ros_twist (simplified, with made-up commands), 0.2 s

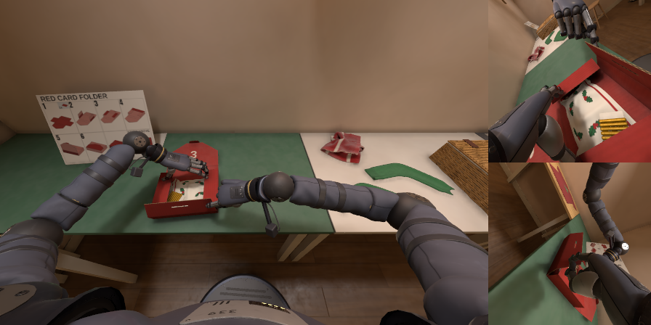R 392 79 80, 39 24 -89, -20 96 17, 0, tips 32 78 94, 29 110 121, 5 41 64, -10 37 59, -22 38 55. L 495 262 41, 0 0 -100, -16 99 0, 96, tips 15 36 106, 21 -130 107, 4 -130 108, -13 -131 104, -31 -125 83. Base. Camera 128 5 580, 66 4 -75, 6 -100 0

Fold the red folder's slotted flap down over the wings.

right_twist: {linear: {x: 0.094, y: 0.016, z: -0.039}, angular: {x: 0.00, y: 0.00, z: 0.00}}
right_gripper: {position: 0.000}
right_thumb: {thumb_x: 0.000, thumb_y: 0.000, thumb_z: 0.000}
right_index: {index_x: -0.005, index_y: 0.003, index_z: 0.000}
right_middle: {middle_x: 0.000, middle_y: 0.000, middle_z: 0.000}
right_ring: {ring_x: 0.000, ring_y: 0.000, ring_z: 0.000}
right_little: {little_x: 0.000, little_y: 0.000, little_z: 0.000}
left_twist: {linear: {x: 0.000, y: 0.000, z: 0.000}, angular: {x: 0.00, y: 0.00, z: 0.00}}
left_gripper: {position: 0.096}
left_thumb: {thumb_x: 0.000, thumb_y: 0.000, thumb_z: 0.000}
left_index: {index_x: 0.000, index_y: 0.000, index_z: 0.000}
left_middle: {middle_x: 0.000, middle_y: 0.000, middle_z: 0.000}
left_ring: {ring_x: 0.000, ring_y: 0.000, ring_z: 0.000}
left_little: {little_x: 0.000, little_y: 0.000, little_z: 0.000}
cmd_vel: {linear: {x: 0.000, y: 0.000}, angular: {z: 0.00}}
